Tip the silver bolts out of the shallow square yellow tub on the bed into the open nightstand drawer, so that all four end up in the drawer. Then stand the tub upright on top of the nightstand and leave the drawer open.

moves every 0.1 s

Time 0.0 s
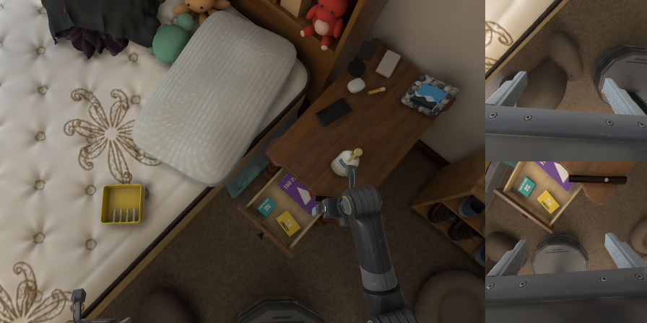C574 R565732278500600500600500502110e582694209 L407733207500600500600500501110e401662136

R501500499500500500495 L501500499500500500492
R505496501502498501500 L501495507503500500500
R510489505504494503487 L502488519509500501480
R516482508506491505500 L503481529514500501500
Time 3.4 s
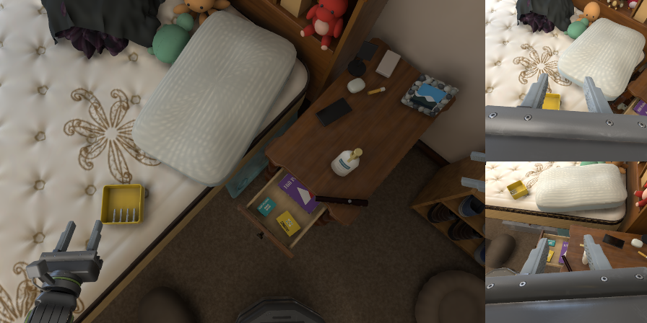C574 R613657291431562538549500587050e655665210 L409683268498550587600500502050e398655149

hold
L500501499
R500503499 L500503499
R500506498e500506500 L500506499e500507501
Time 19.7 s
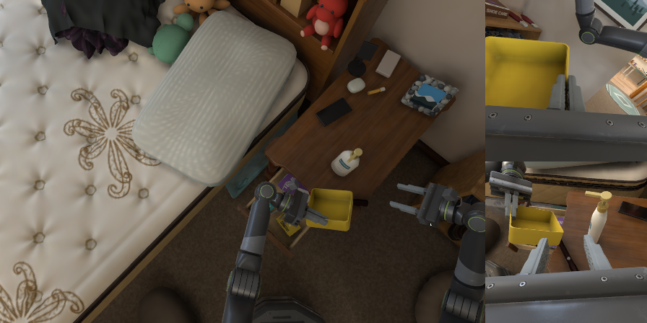C574 R613740291431562538549500587050e655748210 L567764273589509456465453419003e499754227

L513497495518505505500
L513497496517505505500
L512497496517506504500
L512498497518506504500
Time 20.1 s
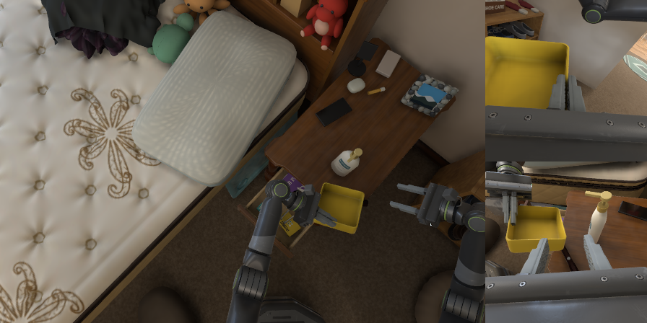C574 R613740291431561538549500587050e655748210 L573763272584527454461473412003e504750228

L512498497518506504500
L511498497517505504500
L510498498515505504500
L509498498512504504500
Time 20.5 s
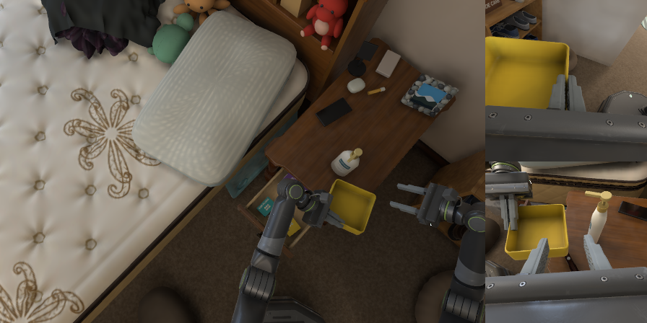C574 R613740291431561538549500587050e655748210 L579762271578544456454493411003e509747228

L506499498510503503500
L503500499
L500500499
hold
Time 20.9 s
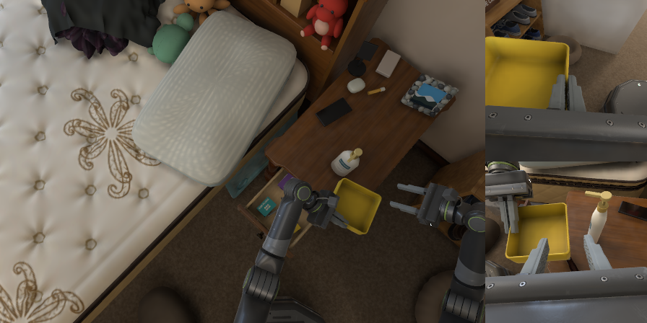C574 R613740291431561538549500587050e655748210 L581761271576550458452499412003e511746227

hold
hold
hold
L498500499
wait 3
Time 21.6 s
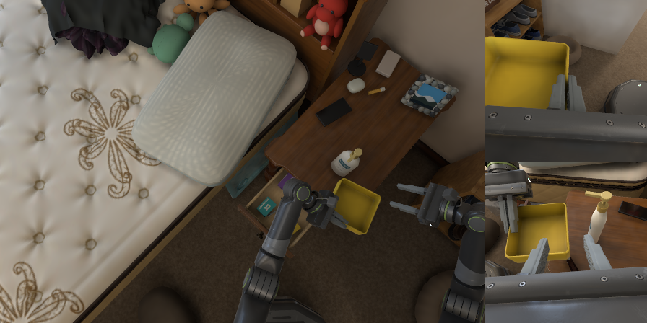C574 R613740291431561538549500587050e655748210 L580761271576550458452499412003e511746227

R493511503501500501497
R487522507501500503500
R482528510501500504500
R480529510502500503500
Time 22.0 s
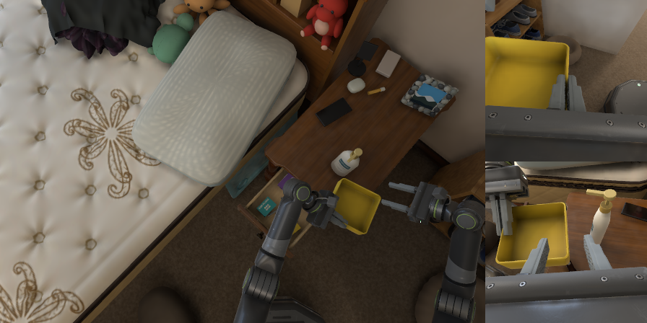C574 R608748294429558539548501588050e650754211 L580761271576550458452499412003e511746227

R480527509502500502500 L499500499
R482523508501500501491
R485519507
R487515506500500500500
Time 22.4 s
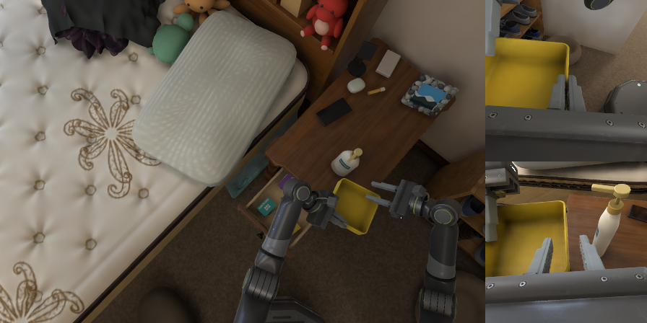C574 R601758298427556539548501588038e643760211 L580761271576550458452499412003e511746227

R489512504
R492510503
R495506501
R498502500500500500497
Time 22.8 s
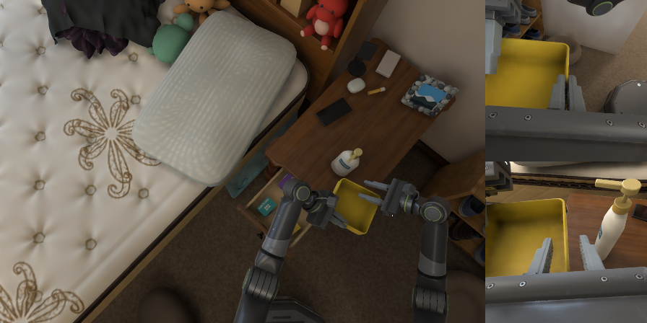C574 R597763300427556539548501588038e639762212 L580761271576550458452499412003e511746227

hold
hold
R499500499500500500464
hold
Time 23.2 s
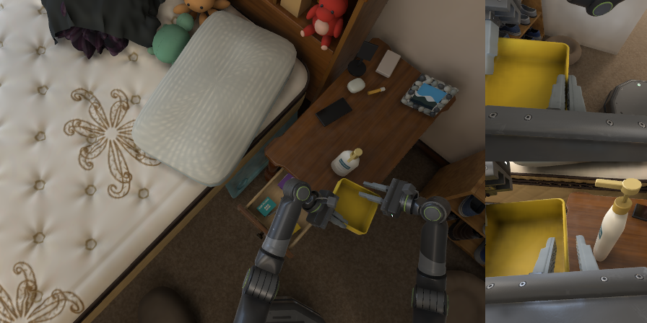C574 R597763300427556539548501588021e639762212 L580761271576550458452499412003e511746227

hold
hold
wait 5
R499499500
hold
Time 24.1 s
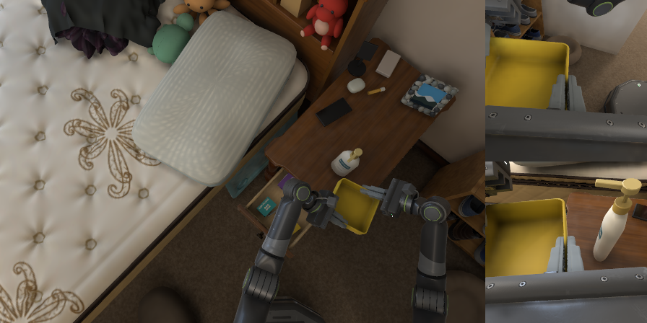C574 R597763300427556539548501588003e639762212 L580761271576550458452499412003e511746227

hold
hold
L499501499500501500529
R499499499
R499499499
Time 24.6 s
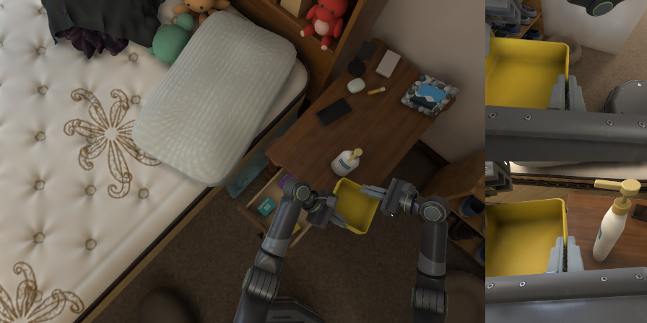C574 R597762300427556539548501588003e639762212 L580761271576550458452500412003e511746228

hold
hold
hold
hold
hold
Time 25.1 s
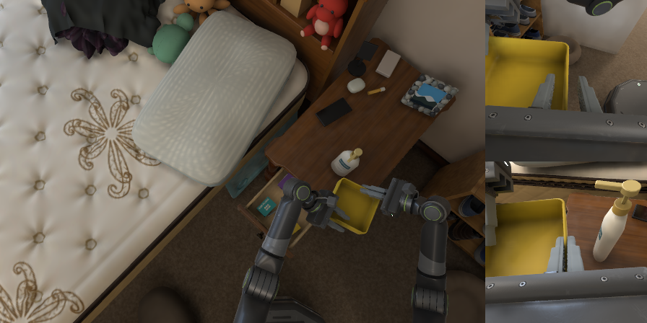C574 R597762300427556539548501588003e639762213 L580761271576550457451499413032e511746228

L497494500
L494483502
L489472505501500500505
L485465507
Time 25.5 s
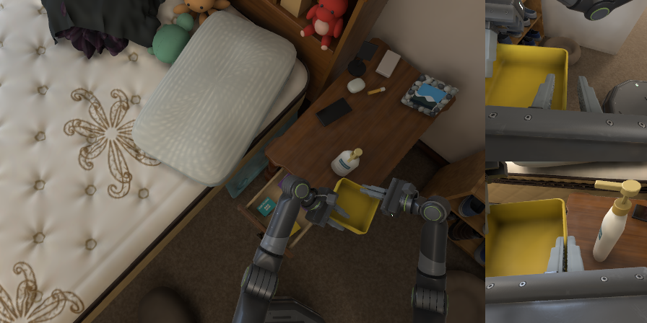C574 R597762300427556539548501588003e639762213 L578754272576550458451500413032e509743229

R502492498501502500500 L481461508500500500513
R506478497501506500500 L479461509
R510465496501510500500 L479465510500500500505
R513456497500513500500 L481471509
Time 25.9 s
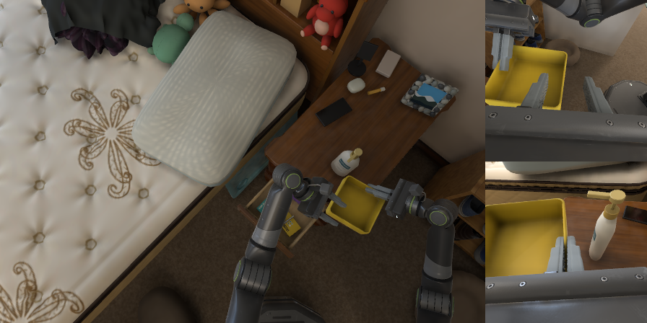C574 R600753300431556546555500583003e643760212 L569738277575550458451500413050e504733235

R515453502500515500500 L487480506
R515455510500517500500 L494491502500500499500
R517465518500518500500
R521480525500518500500
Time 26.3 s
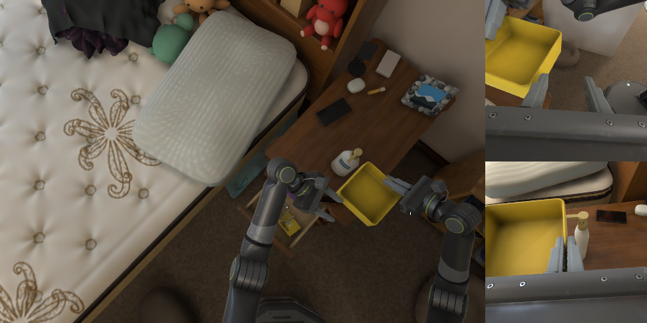C574 R607735304445556562575500567003e647751215 L566732279576550458451500413050e502728237

R525491528501518500500
R527496528501518500500
R529499528500518500500 L499501498
R530501527500518500500
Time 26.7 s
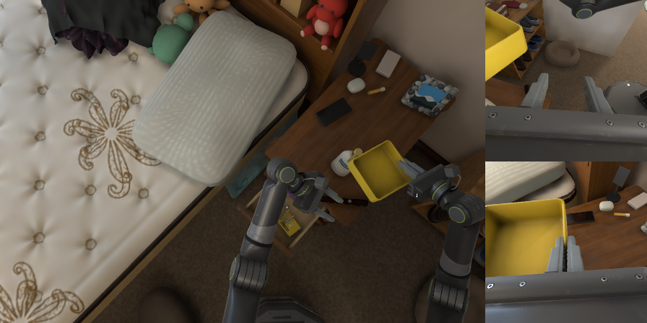C574 R619732317463556574590500544003e645747219 L566733279576550458451500413050e502729236

R532501526500518500500
R535502525500518499500
R537502524500519499500
R539504523501519500500 L499500499
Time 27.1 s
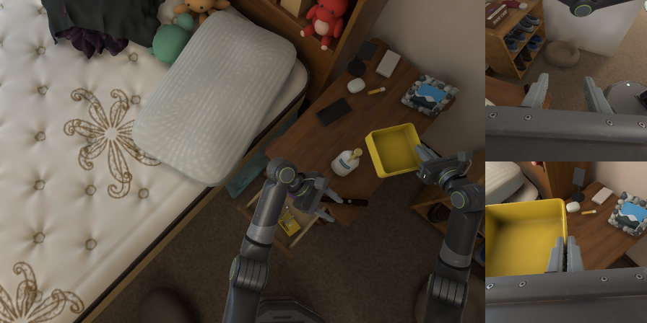C574 R635732328485556581598500518003e642743223 L566733279576550458451500413050e502729236

R540510521501518500500
R540519519500518499500
R532531516500517499500
R521542512500516499500
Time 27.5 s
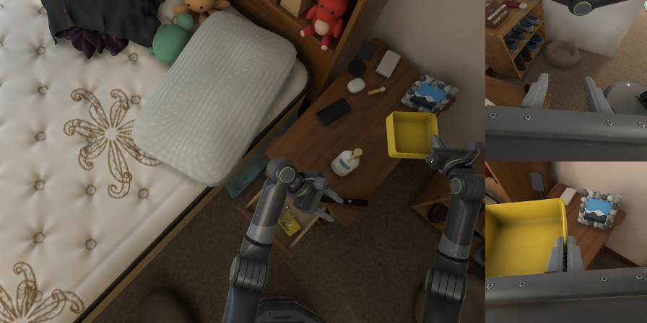C574 R651740337507556583600500491003e640741226 L566733279576550458451500413050e502729236

R510550508500515500500
R501552506500513500500
R496553504500511499500
R493554501500510499500
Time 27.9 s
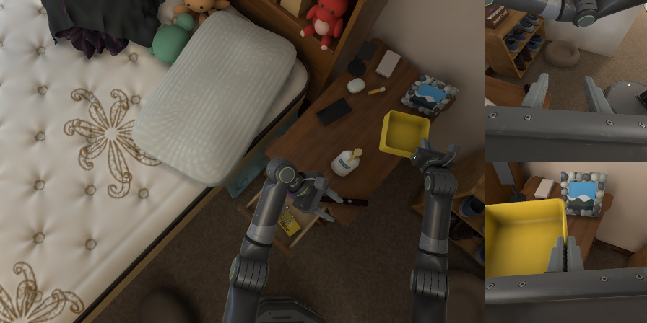C574 R654762341524556579596500471003e632748226 L566733279576550458451500413050e502729236

R492554499500510500500
R492553497500509500500
R489549495500507500500
R485546492500504500500
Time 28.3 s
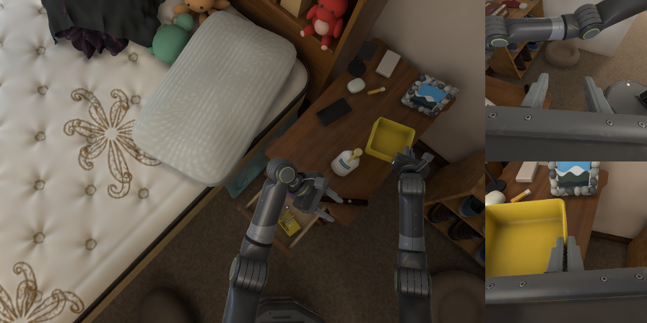C574 R650785340534556575591500459003e623755226 L566733279576550458451500413050e502729236

R485541492
R490534494
R494527496
R498519498
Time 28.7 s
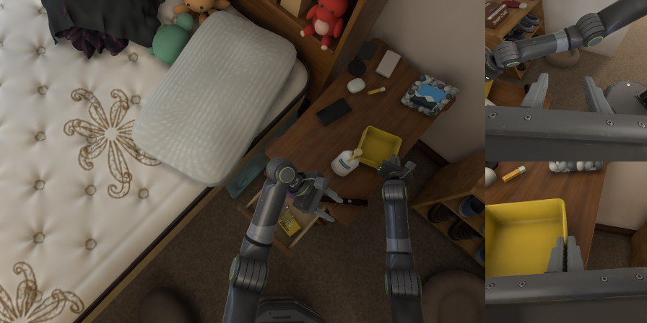C574 R646799338535556575591500458003e619759225 L566733279576550458451500413050e502729236

R499513499
R499509498
R499506498
hold
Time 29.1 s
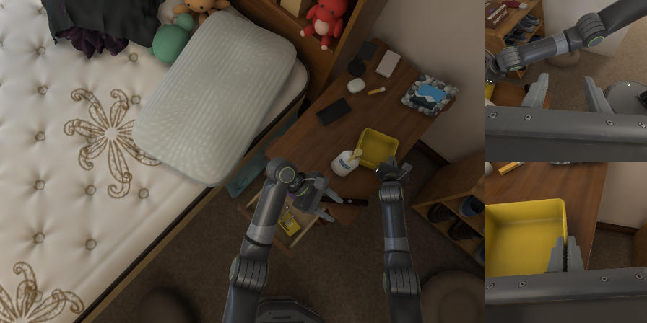C574 R646805338535556575591500458003e617758226 L566733279576550458451500413050e502729236

hold
hold
R500503498500501500529
hold
